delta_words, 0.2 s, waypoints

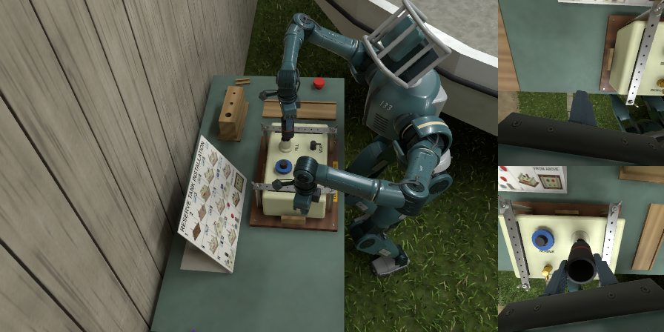R 44 1311 1254, 0 100 0, -14 0 99, 47. L 79 1302 860, 0 100 0, 31 0 95, 0. Base. Camera 1593, -6 78 63, 100 8 0

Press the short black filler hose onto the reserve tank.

R left 5 down 7 near 1 close 10 L right 0 open 1 B500500500
